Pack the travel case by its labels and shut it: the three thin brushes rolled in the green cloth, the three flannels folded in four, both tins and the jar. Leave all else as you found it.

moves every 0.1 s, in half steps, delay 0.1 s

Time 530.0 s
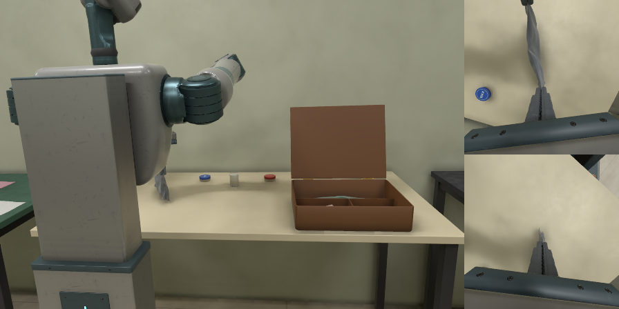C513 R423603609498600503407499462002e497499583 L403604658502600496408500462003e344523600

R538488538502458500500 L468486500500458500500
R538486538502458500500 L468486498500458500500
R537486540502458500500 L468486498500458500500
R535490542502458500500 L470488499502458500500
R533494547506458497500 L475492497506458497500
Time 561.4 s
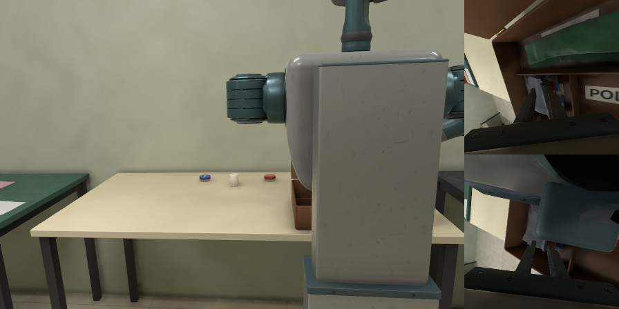C513 R584619537440579516579561493030e703535523 L587619558438578501577562487030e552529561

R535462492499500494500 L535462492499500494500
R528458495499500488500e506432503 L530456495499500488500
R520454496496500482500e490424519 L522452496498500484500
R514452496496502478500 L512450497498498478500
R500452498495502474500e457416547 L500454498497498474500
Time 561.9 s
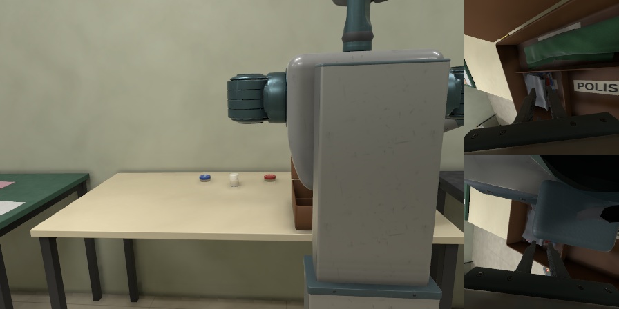C513 R592611536444581515582557493030e707523521 L595611557442581500581558487030e554524560

R488456499497500470500e431418564 L488456499497498470500
R480460500496500468500e411414572 L480460500497498470500
R476464501496500468500 L476462501497498470500
R478466498497502472500 L476466501497498472500
R480470498497502474500 L480468500495498474500
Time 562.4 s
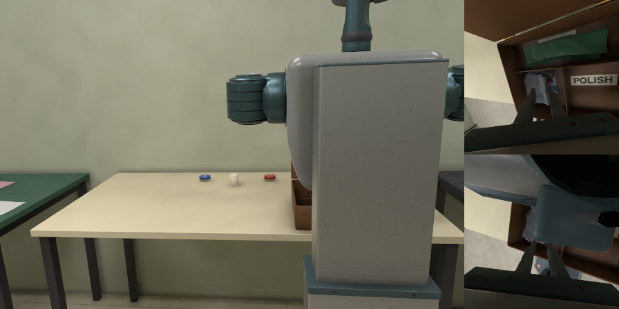C513 R590602536462591513591540490030e693506533 L593602558460592498591540487030e539516566

R484474500498500478500 L484472500496500478500
R484476500498500480500 L486476500496500482500
R486482500498500484500 L486480500498500486500
R490484499499500488500 L488484499499498488500
R492490499499500492500
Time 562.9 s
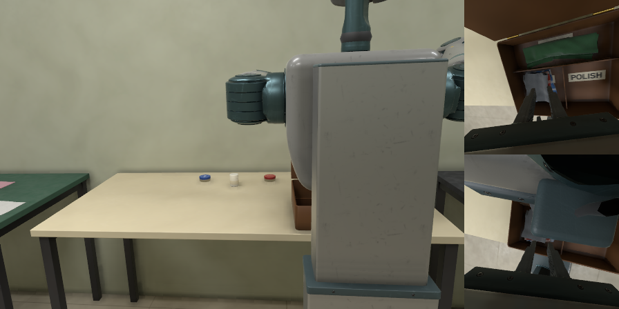C513 R587597536477597511596524489030e677495541 L590597558475597496596525486030e524513569

hold
L500498498500500498500
hold
hold
hold
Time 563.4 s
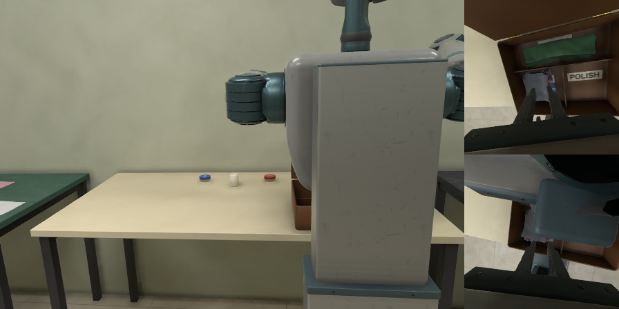C513 R586596537480597511597521489030e673492542 L589596558478598496597521487030e521513570

B500502500
B501507500
B502516500
L494498499 B503526500
R492498499 B504534500
